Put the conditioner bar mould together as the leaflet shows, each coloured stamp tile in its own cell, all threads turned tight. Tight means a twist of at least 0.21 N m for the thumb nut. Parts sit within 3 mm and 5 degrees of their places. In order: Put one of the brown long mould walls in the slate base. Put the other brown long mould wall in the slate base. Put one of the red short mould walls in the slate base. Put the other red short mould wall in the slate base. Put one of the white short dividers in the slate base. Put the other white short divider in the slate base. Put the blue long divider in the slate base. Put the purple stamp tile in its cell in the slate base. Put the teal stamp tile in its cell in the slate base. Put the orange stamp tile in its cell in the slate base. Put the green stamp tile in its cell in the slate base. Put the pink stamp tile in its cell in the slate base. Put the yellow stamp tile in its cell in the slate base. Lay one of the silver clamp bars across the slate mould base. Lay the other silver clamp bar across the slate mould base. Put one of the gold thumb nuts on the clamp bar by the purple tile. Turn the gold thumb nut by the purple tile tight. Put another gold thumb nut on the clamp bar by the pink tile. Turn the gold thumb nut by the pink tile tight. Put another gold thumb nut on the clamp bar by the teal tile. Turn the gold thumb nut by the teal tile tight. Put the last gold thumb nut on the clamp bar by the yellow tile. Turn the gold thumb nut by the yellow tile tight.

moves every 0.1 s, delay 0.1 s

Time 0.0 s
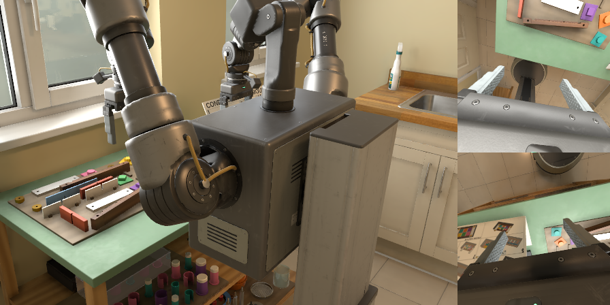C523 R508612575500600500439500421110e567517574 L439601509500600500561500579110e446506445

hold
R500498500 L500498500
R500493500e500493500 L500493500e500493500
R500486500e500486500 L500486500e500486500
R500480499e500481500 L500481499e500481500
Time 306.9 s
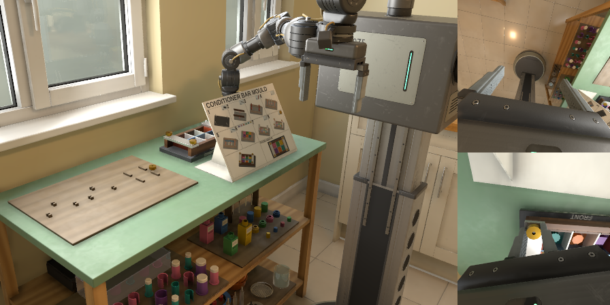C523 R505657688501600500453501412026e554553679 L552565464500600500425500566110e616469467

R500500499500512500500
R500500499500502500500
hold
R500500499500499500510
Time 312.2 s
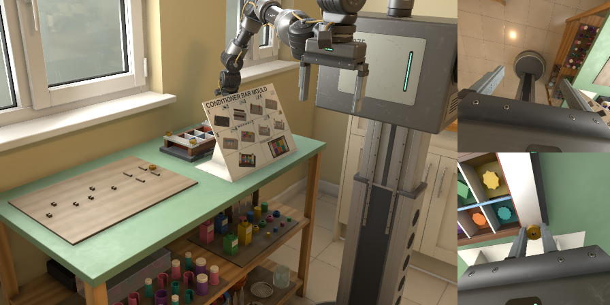C523 R504658688500600500571499570026e531532674 L552565464500600500425500566110e616469467

R501500498500554500500
R501500498500554500500
R501500498500554500500e521515506
R501500498500555501500
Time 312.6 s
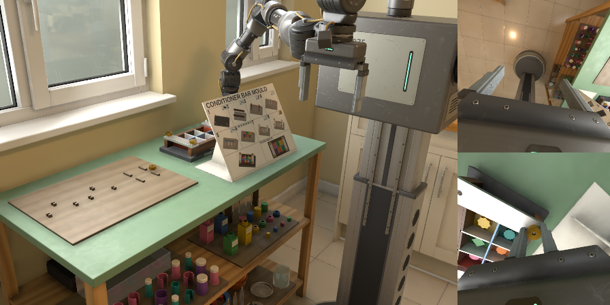C523 R505658688501600500600499496026e539536677 L552565464500600500425500566110e616469467

R500500498500554501500
R500500498500554500500
R500500498500554500500
R500500498500554501500
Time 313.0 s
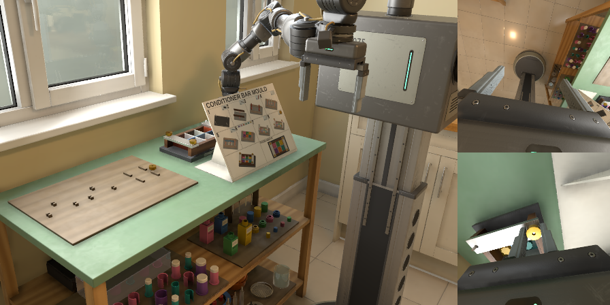C523 R505658688501600500564500423026e546543679 L552565464500600500425500566110e616469467

R500500499500554501500
R499500499500555500500
R499500499500551500500
R500500499500533501500
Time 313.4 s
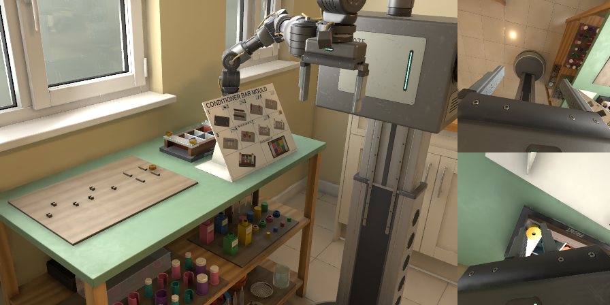C523 R505658688501600500488500401027e552550679 L552565464500600500425500566110e616469467

hold
R499500499500502500500
hold
R499500500500502500500
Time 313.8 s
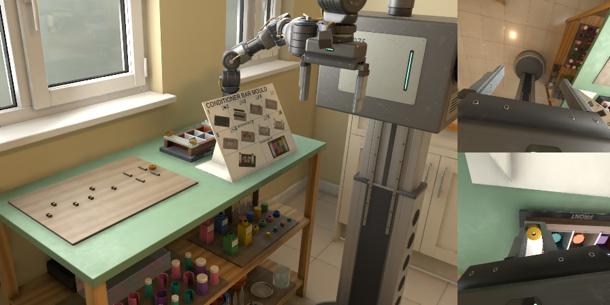C523 R505658688500600500460500408027e554552679 L552565464500600500425500566110e616469467

R499500500500510500500
R499500500500517500500
R500500499500512500500
hold
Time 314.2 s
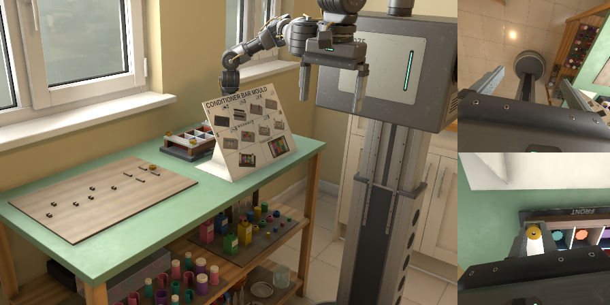C523 R505658688501600500448500414027e554553679 L552565464500600500425500566110e616469467

hold
R500499499500501500500
hold
R500499499500501500510
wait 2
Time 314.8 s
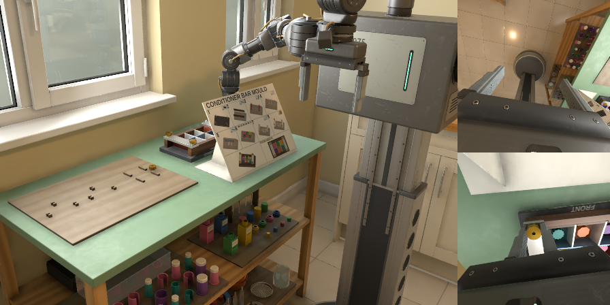C523 R505658688501600500445500416026e554554679 L552565464500600500425500566110e616469467

hold
hold
R501495501
R500489501
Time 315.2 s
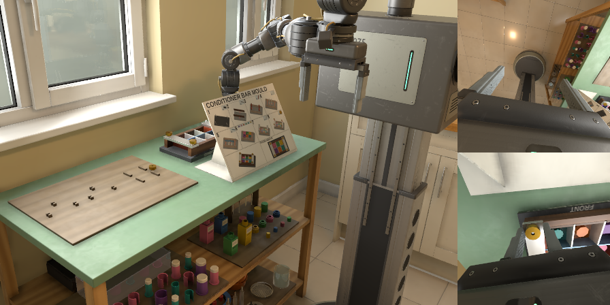C523 R505658687501600500445500417036e554554679 L552565464500600500425500566110e616469467

R495483501500498500500
R488479502500495500500
R474482506500491500500
R460489510500487500506
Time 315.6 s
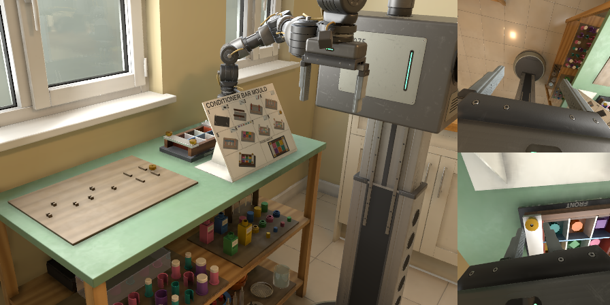C523 R502651688500600500448500415036e553549679 L552565464500600500425500566110e616469467

R448495512500482500500
R442499511500479500500
R441500503500479500500
R445500491501480500500
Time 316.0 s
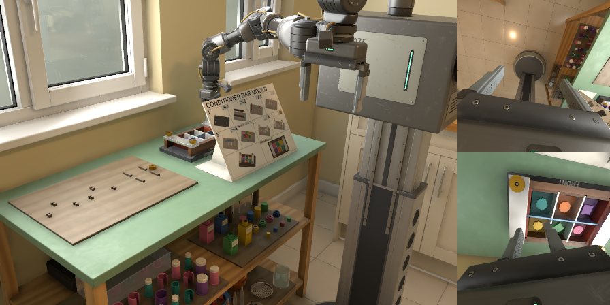C523 R481648692500600500471500404042e531547675 L552565464500600500425500566110e616469467

R449500475501480500500
R454500461501479500500
R460501451500478501500e470502484
R466501445500478501500e476502486
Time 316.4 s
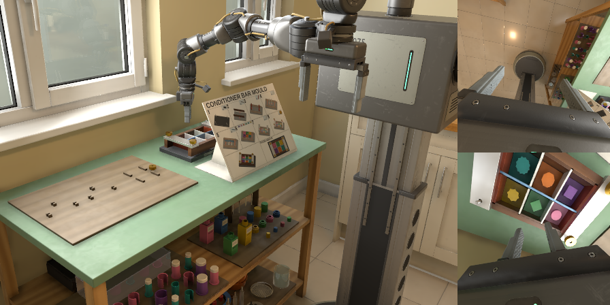C523 R458648682501600500502500400042e509548665 L552565464500600500425500566110e616469467

R472501442500478500500e477503485
R476501440500478500500
R478501439500478500500
R479501438500478500500
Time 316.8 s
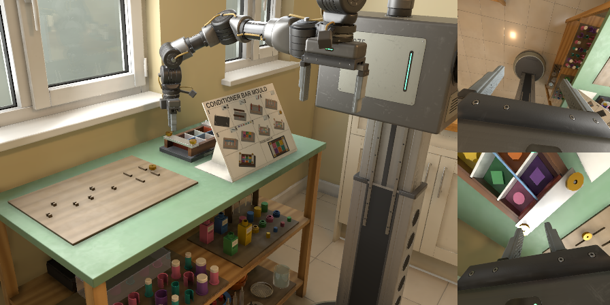C523 R446649656500600500536500407042e499549658 L552565464500600500425500566110e616469467

R480501439500478500500
R480503439500479500500
R483511448500482500500
R486519457500484500500
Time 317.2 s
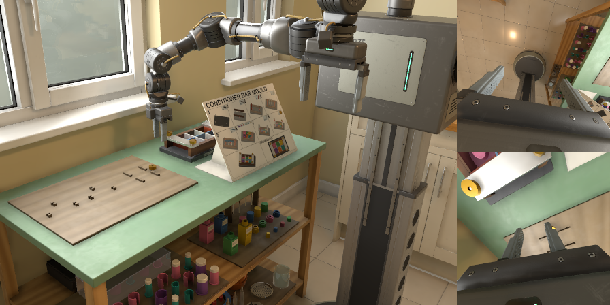C523 R438649629500600501564500423042e488550646 L552565464500600500425500566110e616469467

R490525471499489500500
R494528482499494500500
R498522492500497500500
R500514498
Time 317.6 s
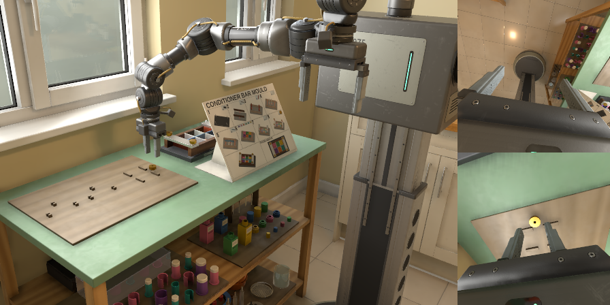C523 R433660615501600500577500436042e479555634 L552565464500600500425500566110e616469467

R500507500
hold
hold
hold
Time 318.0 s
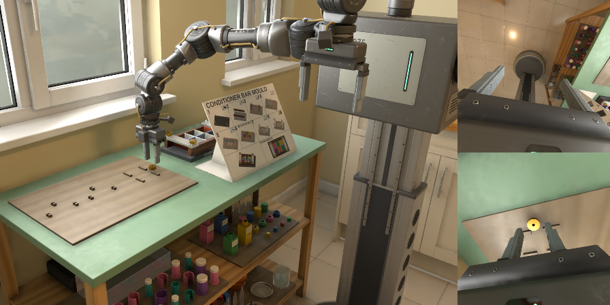C523 R433664614501600500578500437042e478557632 L552565464500600500425500566110e616469467

hold
R500504500
R500509500499501501500
R500515500
R500517500
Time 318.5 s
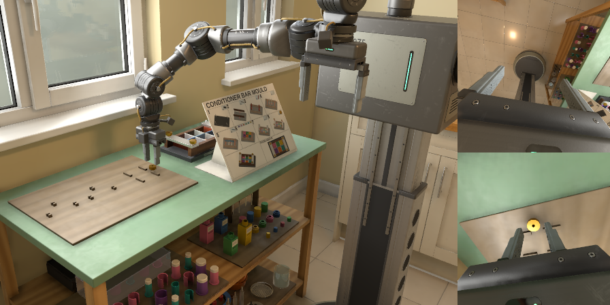C523 R433666614500600500577500436042e478557632 L552565464500600500425500566110e616469467

R500513500
R500507500
R501503500
hold
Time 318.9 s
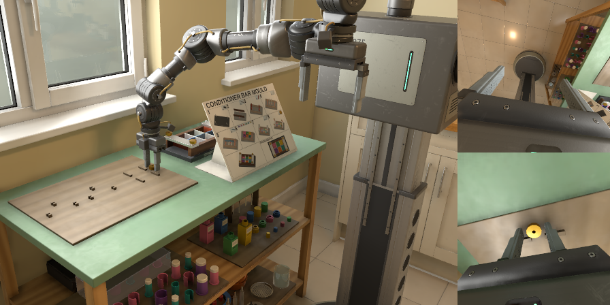C523 R433672614500600500577500436042e477560629 L552565464500600500425500566110e616469467

hold
R500499500500500500460
R500499500500500500460
R500500500500500500460
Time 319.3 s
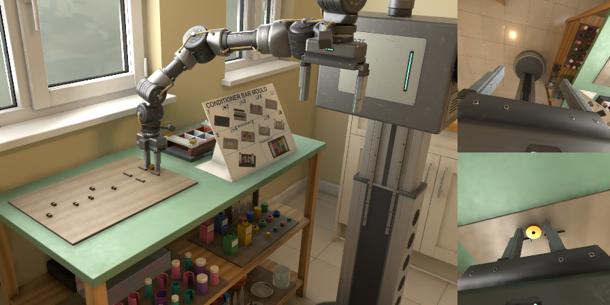C523 R433672614500600500577500436042e477560629 L552565464500600500425500566110e616469467

hold
R500500500500500500472
hold
hold
hold
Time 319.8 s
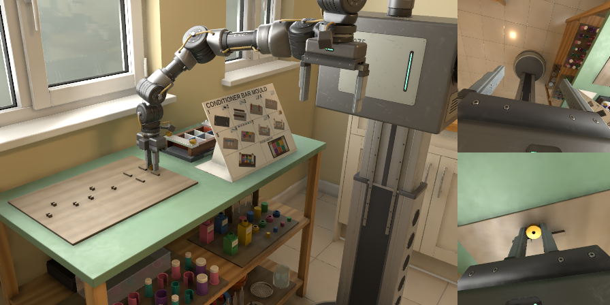C523 R433672614500600500577500436027e477560629 L552565464500600500425500566110e616469467

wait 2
R500495500
R501488500
R502479502500497500500
R505471506500494500500
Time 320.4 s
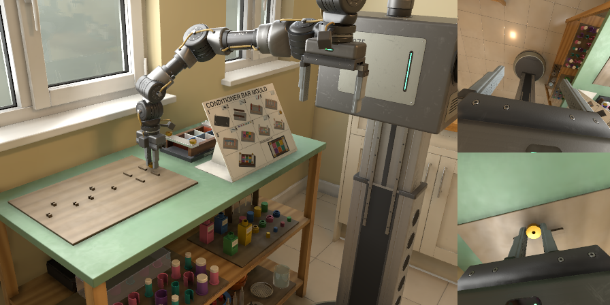C523 R433669614500600500577500437027e478559630 L552565464500600500425500566110e616469467

R510469515500485500500
R516472526500475500500
R522479535500465500500
R527487541500458500500e528491533
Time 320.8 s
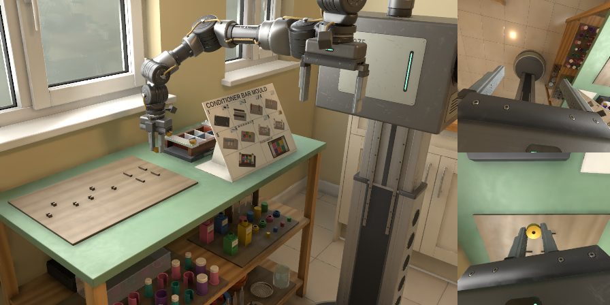C523 R438656623499600499592501462027e484553641 L552565464500600500425500566110e616469467

R528492544501455500500e530493532
R529494545500455500500
R529494545500455500500
R528494545501454500500
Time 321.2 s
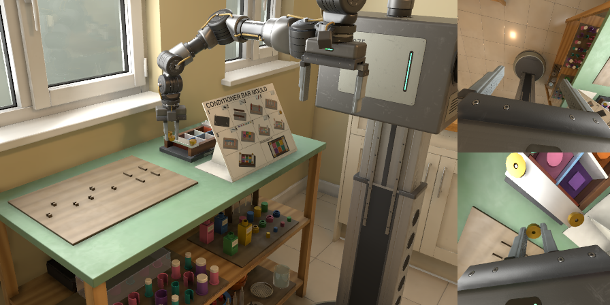C523 R450653643500600499596501528027e497548656 L552565464500600500425500566110e616469467

R528494545501454500500
R528494546500454500500e526484516
R527494546500454500500
R527494546500454500500
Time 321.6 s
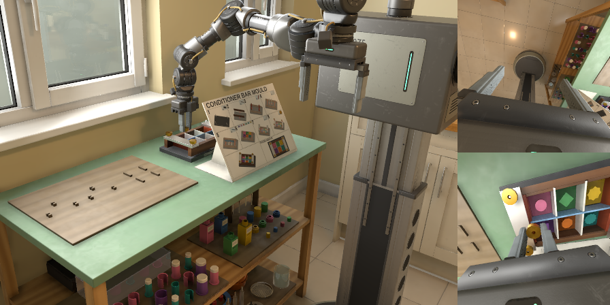C523 R461650663500600500555500584027e508541664 L552565464500600500425500566110e616469467

R526494546500455500500
R524494547500455500500
R523494548501454500500e507490502
R520494548501454501500
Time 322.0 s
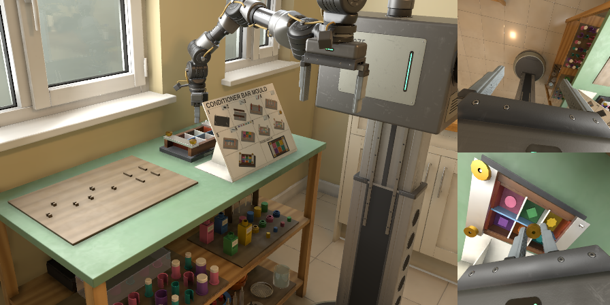C523 R472648684500600500489500599027e514534666 L552565464500600500425500566110e616469467

R516496547500457501500
R513499542500462500500
R509506534501470500500
R506512524501478500500
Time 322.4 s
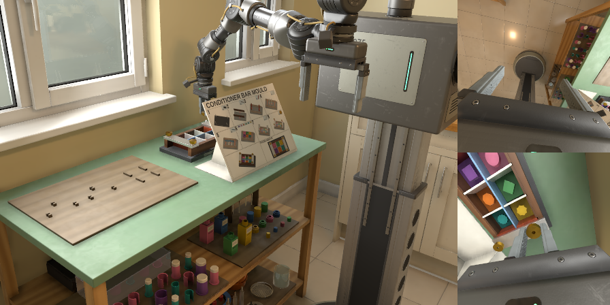C523 R478647704500600500433500575027e513534666 L552565464500600500425500566110e616469467

R503513512500488500500
R501511505500496500500
R500506501501499500500
hold
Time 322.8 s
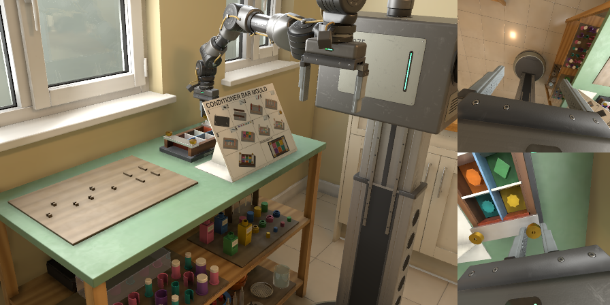C523 R479652709500600499422500563027e512541666 L552565464500600500425500566110e616469467

hold
hold
R501502500e505504503
R501504500e505508504
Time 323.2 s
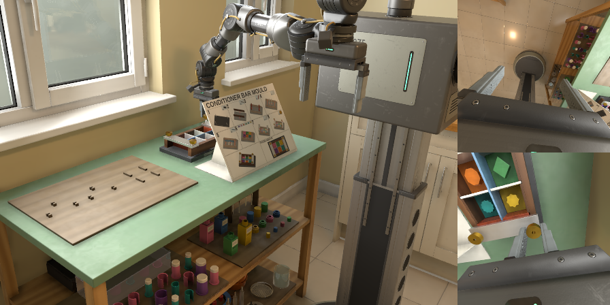C523 R479652709500600500422500563027e511541666 L552565464500600500425500566110e616469467

R500505501e504509503
R500505500e503509502
R500505499e505509503
R500504499e504508503
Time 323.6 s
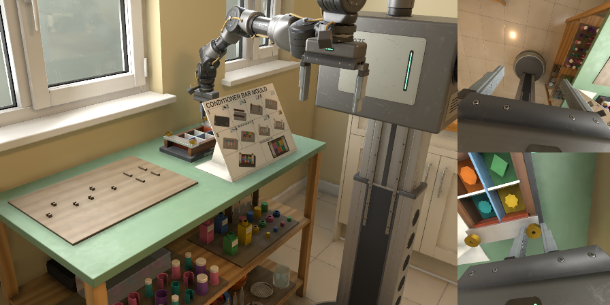C523 R479655709500600500422500563027e514545668 L552565464500600500425500566110e616469467

R500503499
R501502500
hold
hold
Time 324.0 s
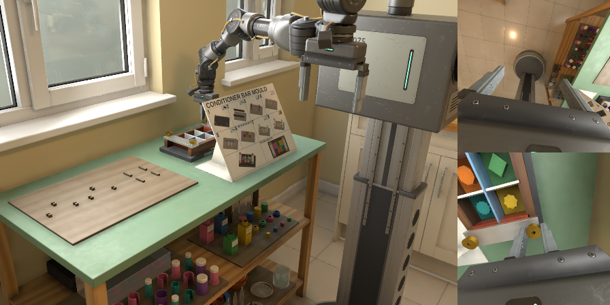C523 R479656709500600500422500563027e515547668 L552565464500600500425500566110e616469467

R500500499499523500500
R500500499499547500500e508513504
R500500499500556500500
R500500499500556500500
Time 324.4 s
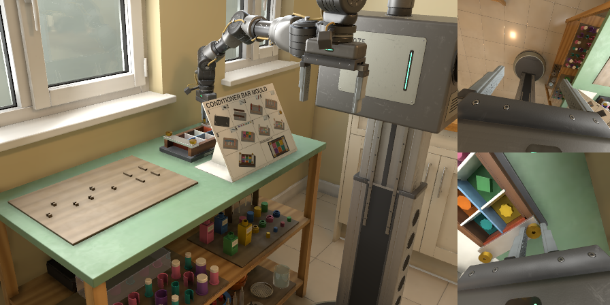C523 R479656709500600500458500591027e516550669 L552565464500600500425500566110e616469467

R500500499500556500500
R500500499500556500500
R500500499500556500500
R500500500500555500500
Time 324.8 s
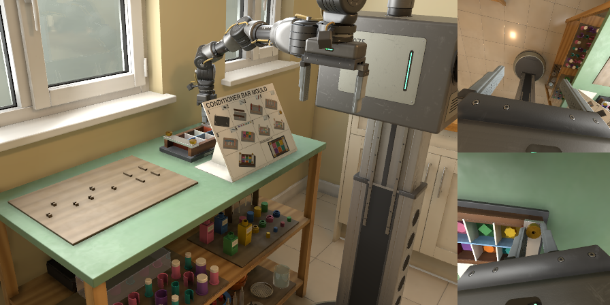C523 R479656709500600500542500591027e519555670 L552565464500600500425500566110e616469467

R500500500500555500500e502517498
R500500500500556500500
R500500499500556501500
R500500500500556500500
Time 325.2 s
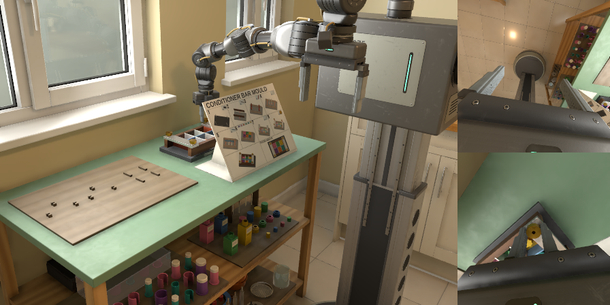C523 R479656709500600500596500528027e519562669 L552565464500600500425500566110e616470467

R500500500500555500500
R500500499500556500500
R500500499500556500500
R501500499500556500500
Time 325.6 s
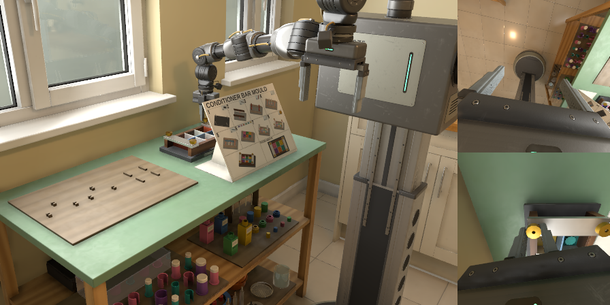C523 R479656709500600500584500446027e518567668 L552565464500600500425500566110e616470467

R501500500500556500500
R501500500500555500500
R501500500500556500500
R501500499500557500500
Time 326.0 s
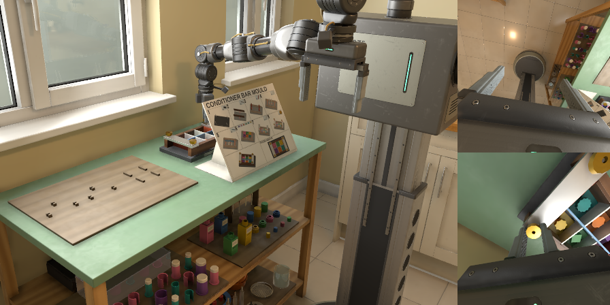C523 R479656709500600500514500401027e517570667 L552565464500600500425500566110e616470467

R501500499500556500500
R501500499500555500500
R501500499500556500500
R501500499500552500500
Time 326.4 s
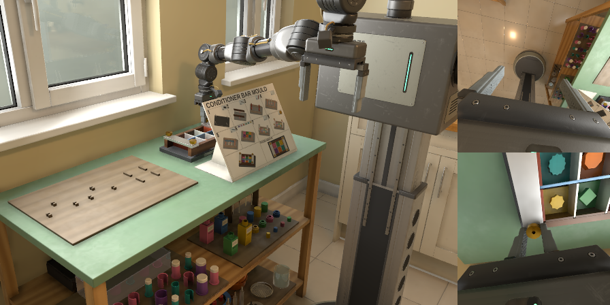C523 R479656709500600500434500425027e517571667 L552565464500600500425500566110e616470467

R501500499500532500500
R501500499500511500500e495498498
hold
hold
